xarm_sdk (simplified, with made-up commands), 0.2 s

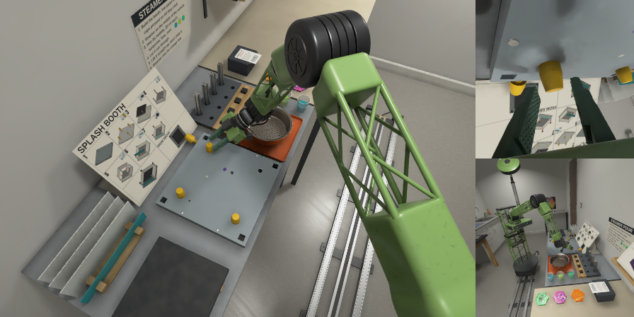R 969 130 63, 7 78 -62, -99 10 2, 41. Base. Camera 365 293 938, 49 -22 -84, -39 -92 2
arm.set_servo_cartesian([968.9, 129.9, 63.0, 178.5, 51.4, -97.0])
arm.set_gripper_position(337)
base.move(0.0, 0.0, 0.0)

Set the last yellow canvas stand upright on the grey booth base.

arm.set_servo_cartesian([962.6, 119.3, 76.1, 174.8, 40.0, -105.8])
base.move(0.0, -0.1, 0.0)
